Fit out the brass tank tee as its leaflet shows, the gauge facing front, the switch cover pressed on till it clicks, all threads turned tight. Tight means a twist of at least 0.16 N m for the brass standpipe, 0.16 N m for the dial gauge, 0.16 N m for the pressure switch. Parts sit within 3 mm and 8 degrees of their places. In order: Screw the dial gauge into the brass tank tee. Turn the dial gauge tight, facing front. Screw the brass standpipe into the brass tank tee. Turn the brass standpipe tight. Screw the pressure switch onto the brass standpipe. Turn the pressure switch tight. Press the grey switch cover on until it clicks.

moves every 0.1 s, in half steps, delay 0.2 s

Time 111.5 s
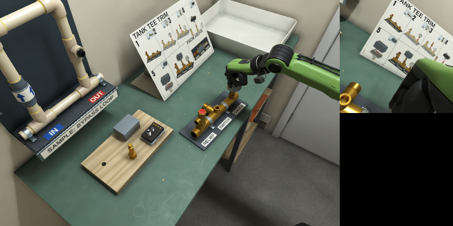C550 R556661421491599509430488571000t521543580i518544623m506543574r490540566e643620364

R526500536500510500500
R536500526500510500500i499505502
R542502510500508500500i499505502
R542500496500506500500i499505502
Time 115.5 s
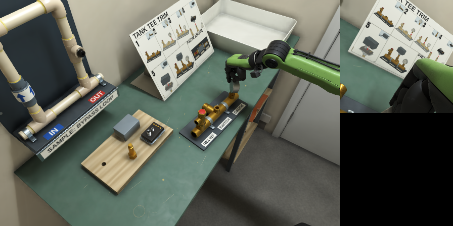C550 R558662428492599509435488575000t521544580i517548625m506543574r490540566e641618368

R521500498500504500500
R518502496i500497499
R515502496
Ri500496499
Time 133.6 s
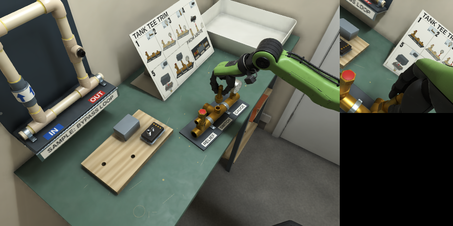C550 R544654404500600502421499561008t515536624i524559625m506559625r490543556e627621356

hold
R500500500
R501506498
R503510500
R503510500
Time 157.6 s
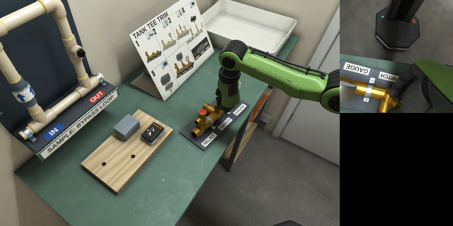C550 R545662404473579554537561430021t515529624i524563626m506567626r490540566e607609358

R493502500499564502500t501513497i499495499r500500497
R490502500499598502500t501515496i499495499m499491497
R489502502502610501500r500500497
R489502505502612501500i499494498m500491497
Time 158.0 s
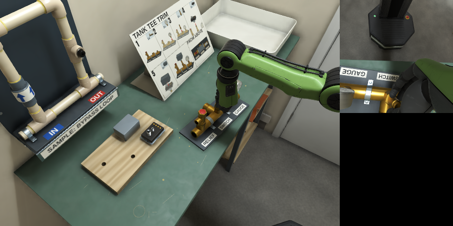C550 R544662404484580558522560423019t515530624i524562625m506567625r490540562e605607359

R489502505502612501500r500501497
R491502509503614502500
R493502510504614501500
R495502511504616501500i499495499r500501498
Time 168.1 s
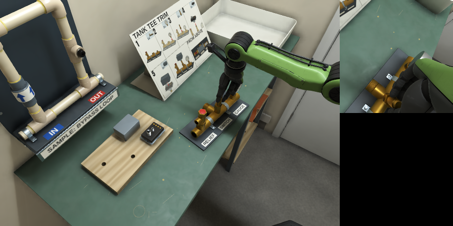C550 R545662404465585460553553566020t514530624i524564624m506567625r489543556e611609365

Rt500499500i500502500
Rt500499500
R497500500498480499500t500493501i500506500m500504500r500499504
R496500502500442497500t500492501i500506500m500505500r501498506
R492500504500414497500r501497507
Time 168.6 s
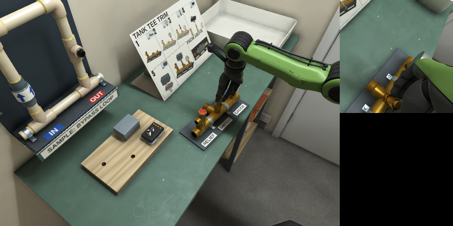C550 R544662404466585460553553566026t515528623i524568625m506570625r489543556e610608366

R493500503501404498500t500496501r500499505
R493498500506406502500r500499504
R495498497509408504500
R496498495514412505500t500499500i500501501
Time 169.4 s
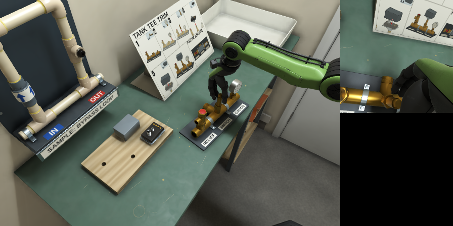C550 R544662404519590461458543580041t515519625i524575626m506575625r490540566e610608366

R503500490534438517500
R505502489538446522500
R505502489540456526500
R506502492533470523500
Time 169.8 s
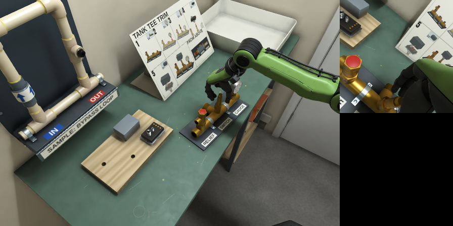C550 R545662404521597493420522556041t515519625i524575626m506575625r490540566e618616359

R502500497
hold
R497500500
R498500499500500500500
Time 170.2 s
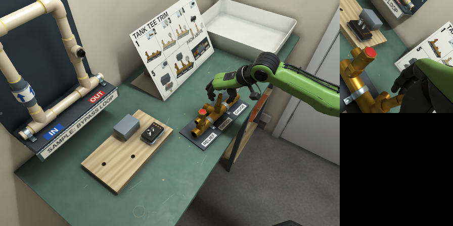C550 R545662404506598518408499538041t515519625i524575626m506575625r490540566e629622353

hold
R501506498
R500518500
R499530502
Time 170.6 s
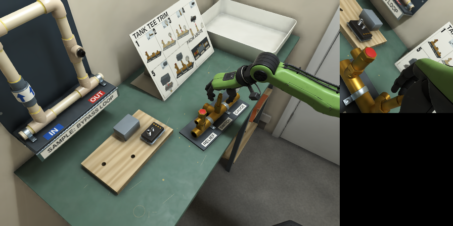C550 R545662404506598518408499538041t515519625i524575626m506575625r490540566e629622353

R499534502
R497530500
R497524500
R500516500t500506500i500494500m500496501
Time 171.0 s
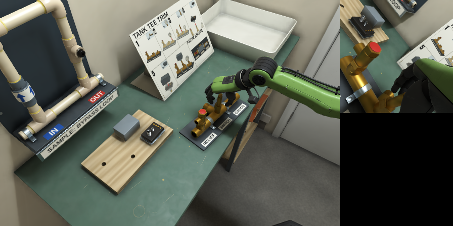C550 R545668404506598518408499538041t515519625i524575626m506575625r490540566e629622353

hold
Ri500493500m500496501
Rt500505500i500493500m500494500
Rt500505500i500493500m500494500
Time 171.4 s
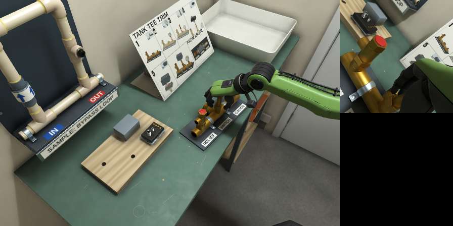C550 R545671404506598518408499538034t515523625i524570626m506572626r490540566e629622352

R500500500500500500500i500498500m500494500
Rt500505500i500499499m500494500
Rt500500499m500494500
Rt500505498i499493498m500497498
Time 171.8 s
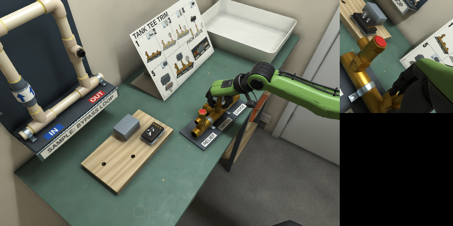C550 R544671404506598518408499538023t515528625i524566626m506566626r490540566e628622352

Rt501514496i499488497m500493496r500501498
Rt502522493i498485496m500490494r500500497
Rt502523493m500489495
R503498500493510503500r500500497
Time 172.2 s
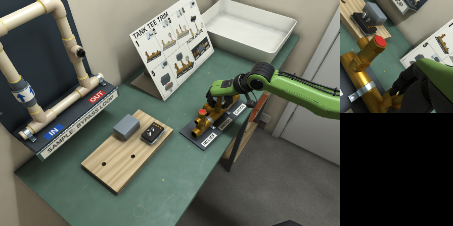C550 R544671404506598518408499538020t515529624i524565625m506564625r490540565e628622353

R502498501483526507500i498486496r500500497
R502498504476538510500
R502498504475542511500t504521493r500501497
R505500503475542514500
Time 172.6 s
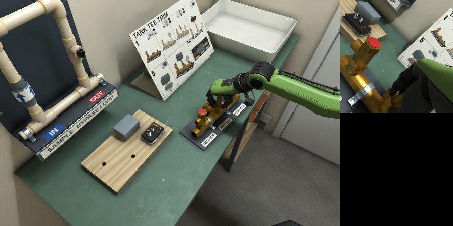C550 R544671404504599510413499549019t513530624i525564626m507564625r490540561e628622353

R503500502477542518500t505515495i497490497m499493497r500501497
R504500501479542519500t507514496m499494498
R504500501479542519500t508515496m499493498r500501498
R504500501479540522500t509517494i498489496m500492497
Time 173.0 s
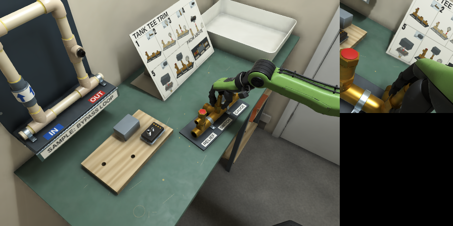C550 R545671404493600493431501572017t511531624i525563626m506563624r490541558e629622354

R504500501481540526500t510519494i498487496m500491497r500501499
R504500501484534523500t511520493m500491496r500501499
R503500500488524516500m500490496
R500500500494512508500t506510498i498493498m500495498
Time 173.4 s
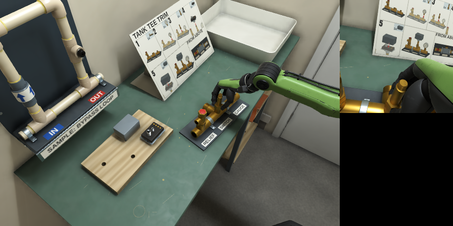C550 R545671404474595484454503589016t510532623i525563626m506563625r490542556e633623354

R498498499t500499500i499500500m500499500r500499501
Rt500498500i499501500m500501500
Rt501497500i500503500m500503500
Rt501496500i500504499m500504500
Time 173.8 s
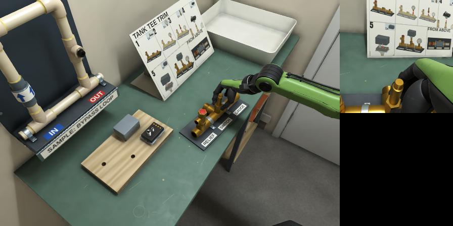C550 R545671404468593482460504592018t509531623i525564626m506563625r490542556e635624353

Rt502492500i500509499m500509500r500499502
Rt503490501i499509499m500509500r500499505
Rt504493501r500498506
Ri499502500r500499506
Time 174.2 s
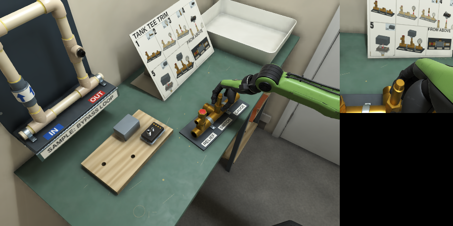C550 R545671404468593482460504592030t511525623i525571625m506570625r490541557e635624353

Rr500500505
hold
Rt501500500
hold
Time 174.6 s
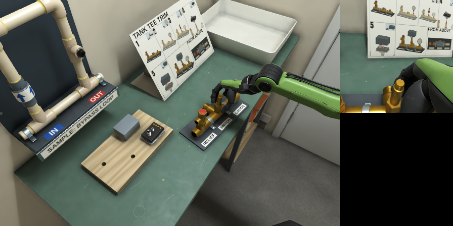C550 R545671404468593482460504592040t514519624i524575625m506575625r490540565e635624353

hold
R496500499514474483500
R492498497527446465500
R489496495536430459500
R492498494538428463500
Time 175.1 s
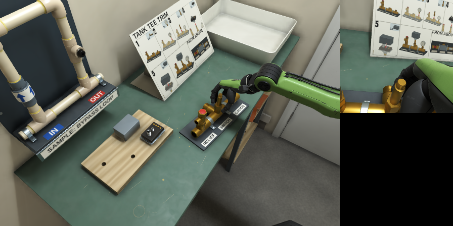C550 R545671404477596485450501587040t515519624i524574625m506575625r490541566e634624354

R495500494541426470500
R496500492542430476500t500504500i500496500m500496500
R500500493529454486500t500505500
R500500497i500496500m500496500
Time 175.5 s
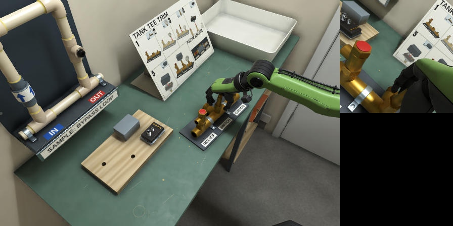C550 R544671404504600508414499551040t515519624i524574625m506575625r490541566e628622354

Rt500504500i500496500m500496500
Rt500503500i500496500m500496500
Rt500503500i500496500m500496500
Rt500504500i500496500m500496500
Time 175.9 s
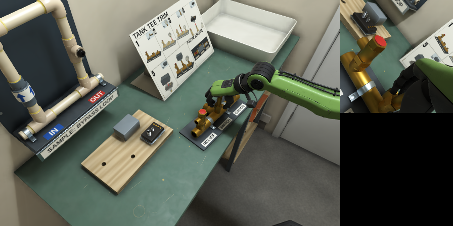C550 R544671404506598518408499538029t515525624i524569625m506569625r490541566e629622353

Rt500504500i500495500m500496500
Rt500504500i500501500m500496500
Rt500499500m500496500
Rt500505499i499496499m500498499
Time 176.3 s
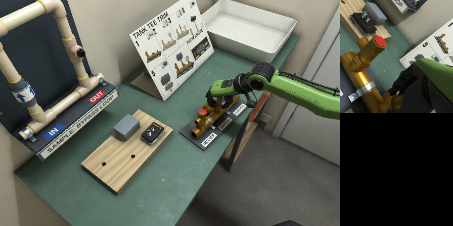C550 R544671404506598518408498538023t515528625i524566626m506565625r490541566e628622353

Rt501514496i499491498m500495497r500500498
R501500498497502500500r500500497
R502500501489516505500t501515496i499492498m500494498
R502498504480530508500t502515496m500493498r500500497
R502498504476538510500r500500497
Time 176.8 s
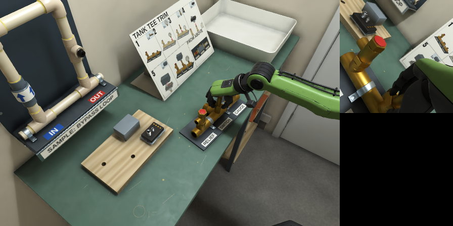C550 R544671404506598517408499539020t515529624i524565625m506564625r490541564e628622353

R504500505476540513500t504517495i498491498m499491497
R504500505477542515500t505520494i498491497m499490496r500500497
R507500505478542517500t507522493i498490497m499489496
R505500503480540518500r500501497
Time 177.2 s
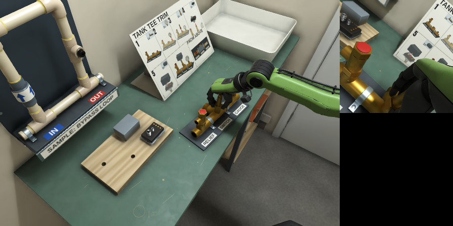C550 R544671404501600501420500560020t512529624i524564625m507565625r490541561e628622354

R503500502482538519500t508520493
R502500501487528515500t508517494m500492497r500501498
R500500500491518509500t507514496i498492498m500494498
R498500499497508505500t503504499i499497499m500498499r500500501
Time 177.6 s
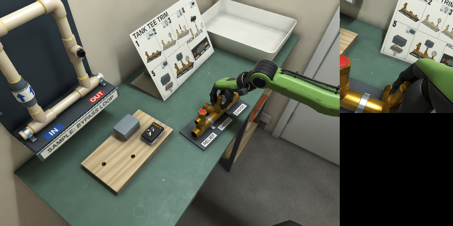C550 R545671404486598488440501580016t511532624i524564625m506562625r490541557e631622354

Rt500499500i500501500m500501500
Rt501497500i500502500m500502500
Rt501496500i500503500m500504500
Rt501496500i500504500m500505500
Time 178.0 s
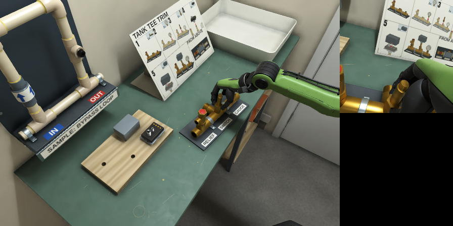C550 R545671404481597486446502584018t510531623i524565625m506563624r490542557e632623354

Rt502490501i500508500m500511501r500499503
Rt503492501m500508501r500499505
Rr500499506
Rt502498500r500500505
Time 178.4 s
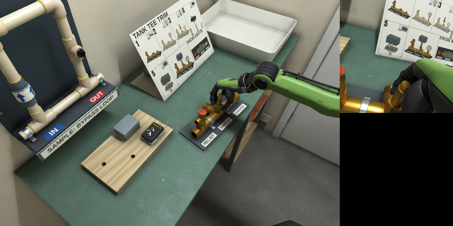C550 R545671404481597486446502584029t511526624i524570625m506569625r490541558e632623354

Rr500500503
Rt501499500r500500502
hold
hold
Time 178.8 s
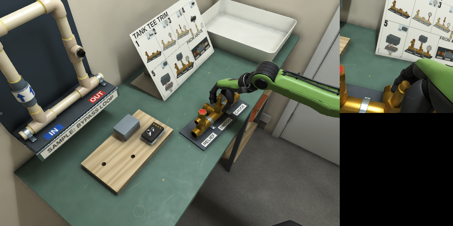C550 R545671404481597486446502584039t514520624i524574625m506574625r490540565e632623354

R497498498517468483500
R493498495535434468500
R490498493547416465500
R494500491548420470500t500504500i500495500m501496500
R497500493532448483500t500505500m501495500
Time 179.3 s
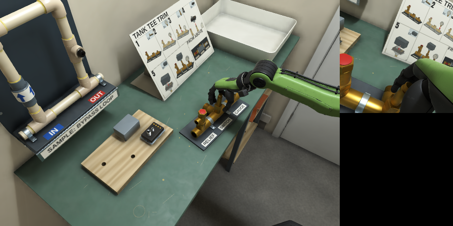C550 R545671404494600494429500571040t515519624i524574625m506574625r490540566e630622354

R501500496515478493500i500494500m500495500
Rt500504500i499494500m500495500
R500500500500500500500t500504500i500494500m500495500
Rt500504500i500497500m500495500
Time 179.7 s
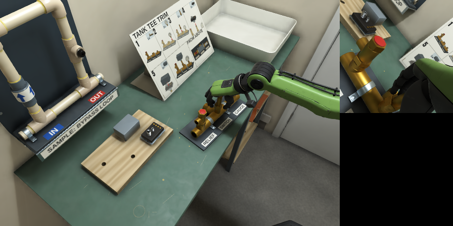C550 R545671404506598518408499538031t515523624i524569625m507570625r490540566e629622353

Rt500504500i500500499m500494500
Rt500504500m500494500
Rt500502499i499496499m500498499
Rt501509498i499492499m499495497r500500498
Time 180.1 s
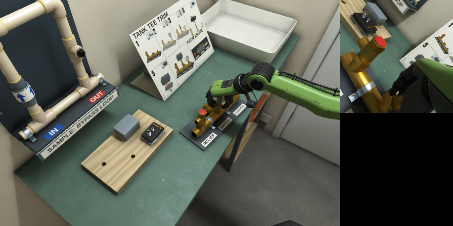C550 R544671404506598518408499538023t515527624i524566626m506564626r490540566e629622352

Rt501516495i498489498m499491495r500500497
Rt502522493i498487497m499488495
R502500501497502500500r500500497
R502500501489516505500r500500497
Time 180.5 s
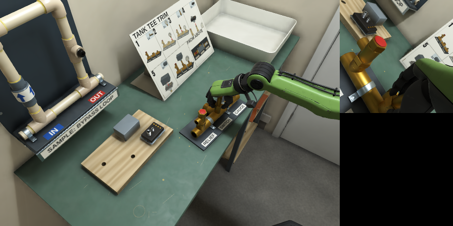C550 R544671404506598518408499538020t515529624i524564625m506563625r490540564e628622352

R502500504480532508500
R504500505475540511500t503521493r500500497
R505500506475542511500
R507500505477542515500
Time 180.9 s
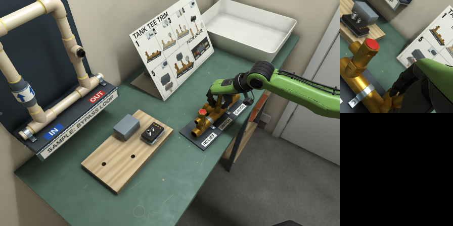C550 R544671404504600508414499551019t512529624i524563625m506563625r490540561e628622353

R508500506478542517500t508522493m500488495r500501498
R509500504477542518500
R506500502479540519500
R504500501485530514500t509520493i498489496m499488495r500501498
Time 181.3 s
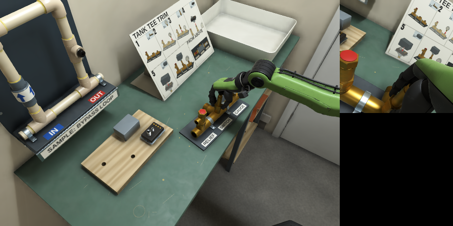C550 R544671404492599492432501573018t511530624i524563626m506563625r490541558e629622354

R503500500491518509500t508515495i499492497m499490496r500501499
R503500500497508505500t504505499i500498499m499496499
Rt500498500i500501500m501501500r500499501
Rt500497500i499502500m501503500
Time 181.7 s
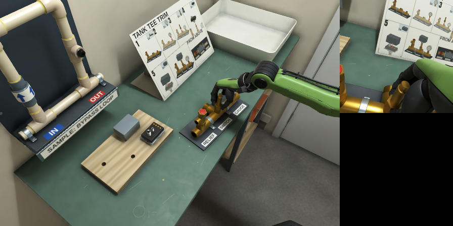C550 R545671404481597485446502584017t510531623i524563625m506563625r490542556e632623354

R498500499t500496500i499503500m501505500
Rt501495500i499504500m500505500
Rt503491501i500510500m500509500r500499504
Rt504492501i500508500m499507500r500499506
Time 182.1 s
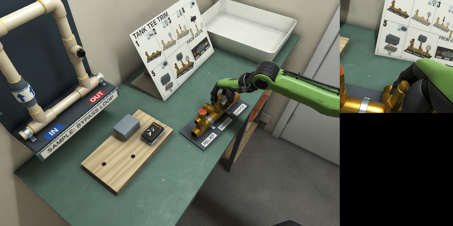C550 R545671404480597485447502585024t510528623i524566626m507567625r490541557e632623354

hold
Rt502498501r500500505
Rt502499500
hold
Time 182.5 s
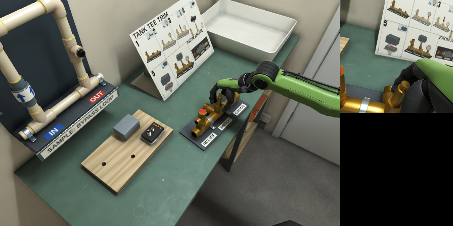C550 R545671404480597485447502585040t513519624i524575626m506574625r490540563e632623354

Rt501500500r500500501
Rr500500501
hold
R500496500
R500474500
R500446500500502500500
R502416501503502502500
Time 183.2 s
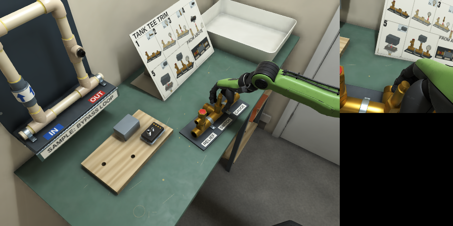C550 R545671404480597485447502585041t515519624i524575626m506574625r490540566e632623354

R507398505507502505500
R522390511518498513500
R539390518531494522500
R557402521543486526500
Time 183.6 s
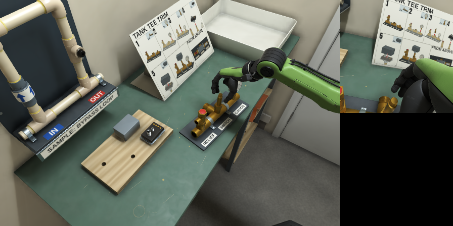C550 R545656405478597488448499585041t515519624i524575626m506574625r490540566e633623355

R563416522550482526500
R564432521552478520500
R559446517550476513500
R551462514543476506500
